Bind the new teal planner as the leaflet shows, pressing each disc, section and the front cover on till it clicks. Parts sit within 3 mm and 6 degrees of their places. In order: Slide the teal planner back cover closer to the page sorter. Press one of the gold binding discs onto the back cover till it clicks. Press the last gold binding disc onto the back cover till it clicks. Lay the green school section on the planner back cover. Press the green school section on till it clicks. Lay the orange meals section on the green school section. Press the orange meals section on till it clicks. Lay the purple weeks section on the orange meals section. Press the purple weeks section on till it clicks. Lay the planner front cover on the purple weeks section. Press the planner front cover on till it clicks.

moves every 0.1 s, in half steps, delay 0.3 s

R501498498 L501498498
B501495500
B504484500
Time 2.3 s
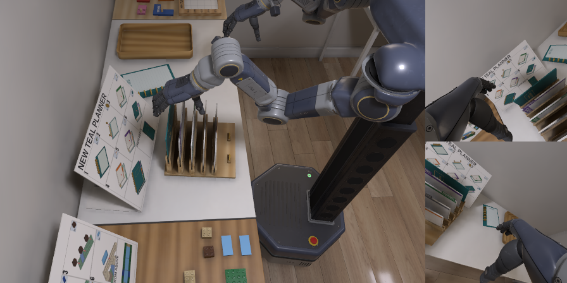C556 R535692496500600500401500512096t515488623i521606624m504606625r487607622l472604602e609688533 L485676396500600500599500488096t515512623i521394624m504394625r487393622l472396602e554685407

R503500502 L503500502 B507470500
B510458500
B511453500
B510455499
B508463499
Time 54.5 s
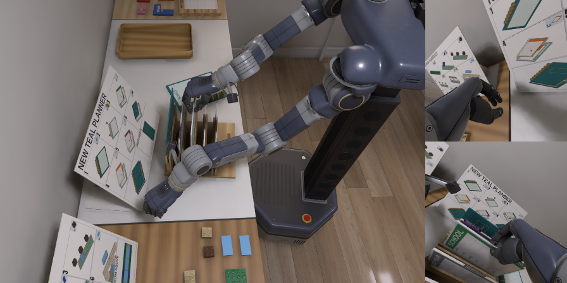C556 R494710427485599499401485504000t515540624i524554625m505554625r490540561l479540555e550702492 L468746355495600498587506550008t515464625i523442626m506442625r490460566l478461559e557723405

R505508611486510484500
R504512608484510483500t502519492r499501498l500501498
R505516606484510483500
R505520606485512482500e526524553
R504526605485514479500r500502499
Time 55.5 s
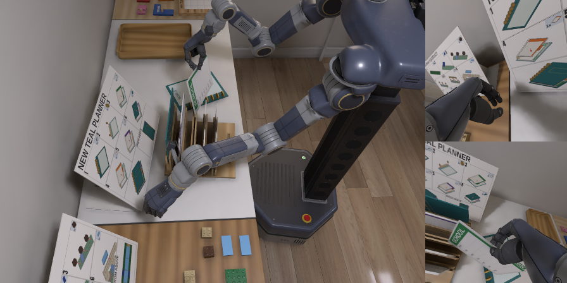C556 R495714481515595471405522522000t515540624i523554625m507553625r490543555l478542551e560715519 L468746355495600498587505550008t515464625i523442626m506442625r490460566l478461559e556723405

R478536552490524475500
R477532545490526475500
R479530541491526476500
R483528536491526476500
R485526533492526474500
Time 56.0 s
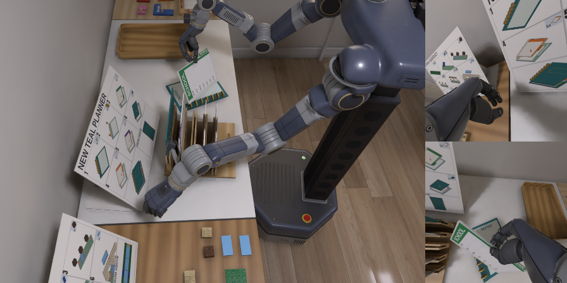C556 R491724499529585456418545535000t515540624i523554625m507553625r490543555l478542551e560714523 L468746355495600498587506550008t515464625i523442626m506442625r490460566l478461559e556723405

R488524530494526475500
R494520529494526475500
R499516528494524475500
R504512524496522476500
R508512521495522478500
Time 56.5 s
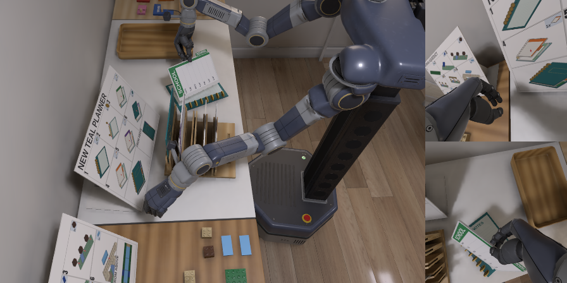C556 R486732509536573441442567547000t515540624i523554625m507553625r490543555l478542551e554708525 L468746355495600498587506550008t515464625i523442626m506442625r490460566l478461559e557723405

R508518514493516484500
R507524504493508489500
R504526500494502494500t501520492
R503522499497500498500
R504512500498500499500
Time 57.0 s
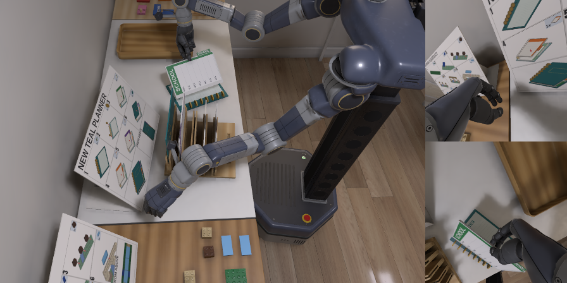C556 R486737515536560428471580552000t515540624i523554625m507553624r490543555l478542551e551703527 L468746355495600498587506550008t515464625i523442626m506442625r490460566l478461559e557723405

hold
R503498499
hold
hold
hold
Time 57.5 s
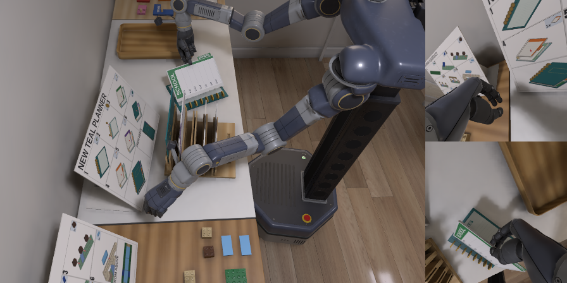C556 R486742515538556426475583550000t515539624i523554625m507553624r490543555l478542551e551703527 L468746355495600498587506550008t515464625i523442626m506442625r490460566l478461559e557723405

R508510495493498503500
R512520488490496505500
R513520487491498504500
R511514486493498503500
R510510487
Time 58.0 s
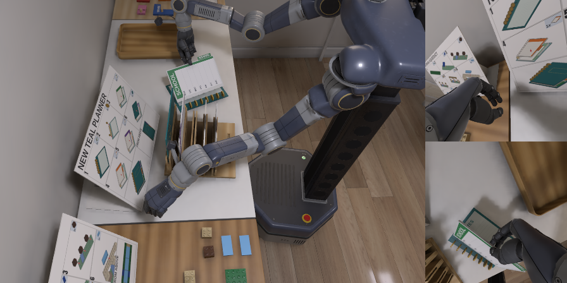C556 R486742515537556426474583550000t515539624i523554625m507553624r490543555l478542551e552704527 L468746355495600498587506550008t515464625i523442626m506442625r490460566l478461559e557723405

R509506489
R506506494
R503508499502500501500
R500514504503500502500
R498520508507500504500
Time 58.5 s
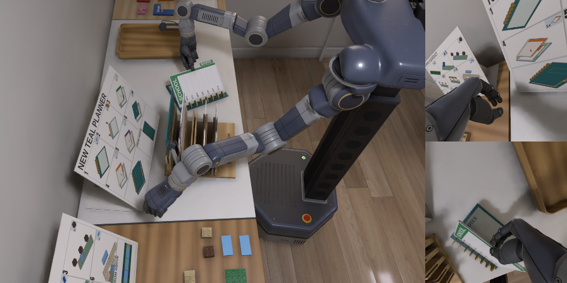C556 R489747511537552424471585544000t515539624i523554625m507553624r490543555l478542551e555709525 L468746355495600498587506550008t515464625i523442626m506442625r490460566l478461559e557723405

R498526511509500505500
R498528511513500506500
R496530510515500507500
R498530508514500508500
R500532504514500508500t500519492
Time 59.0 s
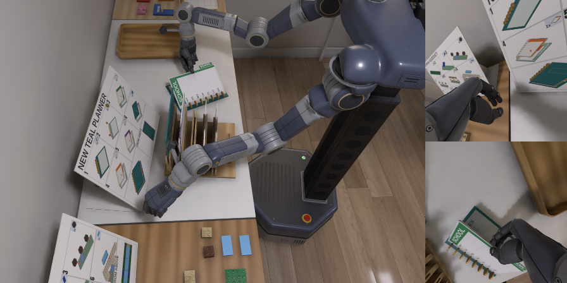C556 R488752512536557426469582548000t515540624i523554625m507553625r490543555l478542551e556710525 L468746355495600498587506550008t515464625i523442626m506442625r490460566l478461559e557723405

R501532503513502506500
R502520501509502505500
R503506499503500502500
Rt500516494i498487495m498487494
hold
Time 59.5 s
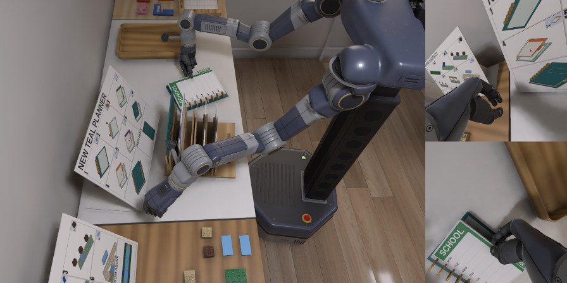C556 R487761514532568434464573558000t515541624i523556626m507555626r490543555l478542551e559713524 L468746355495600498587506550008t515464625i523442626m506442625r490460566l478461559e557723405

R503498499502500501500t500512495i499490496m499490495
R503496499505500503500t500505498i499497499m501497498
R505496496510500506500t500499500i499501500m501501500
R506496494514500508500t500498500i499502500m501502500e514514499
R506496494518500509500t500497500i500503499m500503499e516514500
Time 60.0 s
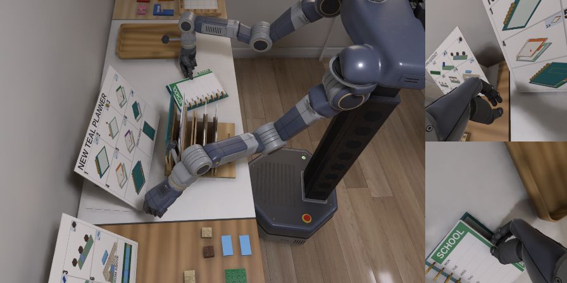C556 R487762514532569435464572559000t515541624i524556626m505555626r490543555l478542551e559713524 L468746355495600498587506550008t515464625i523442626m506442625r490460566l478461559e557723405

R506498494520500510500t500496500i500503499m500504499
R504498493522500511500t500486500i500511499m500512498r500498504l500498504
R504500493522500511500t500481500i500513499m500514498l500499503
R506500494520500510500t500488501i500509500m500509500r500498507l501498506
R507500497512500507500i500502500m500502500r500500504l501500503
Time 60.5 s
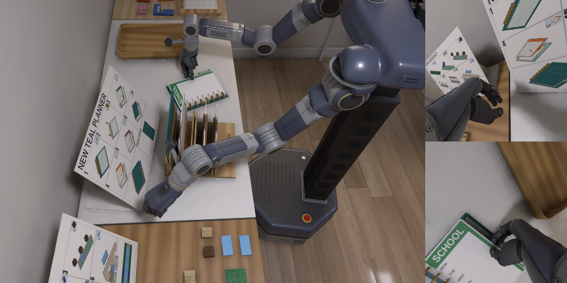C556 R488762513526580445459560568007t515538623i523561626m507560626r490543555l478542551e564717523 L468746355495600498587506550008t515464625i523442626m506442625r490460566l478461559e556723405

R502498501i500498501r500500502l500500503
R499498506t500501500r500500502l500500502
R496496510
R497498512r500500502
R497500512r500500502l501500501
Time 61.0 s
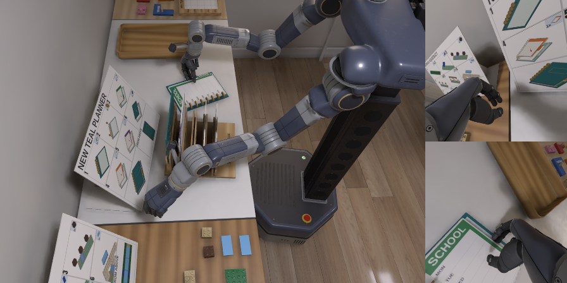C556 R488762513520588457455547576034t515522624i523572625m507572625r490541562l479540557e567721521 L468746355495600498587506550008t515464625i523442626m506442625r490460566l478461559e556723405

R499500509
Rr500499501
Rr500499501
hold
R503496499501502498500t500504500i501494499m500496500
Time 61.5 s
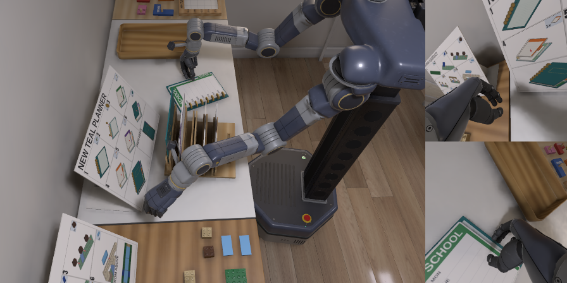C556 R487762515520588457455547576033t515523624i523571626m507571625r490541565l479540559e566720522 L468746355495600498587506550008t515464625i523442626m506442625r490460566l478461559e556723405

R506486490499506495500i501493499m500490500
R511476478495508490500t500504500m500496500
R519478462492506490500t500504500i500496500m500495500
R529490449489504491500t500504500i500497500
R532504447490502494500t500504500
R528512451491500495500i499499500
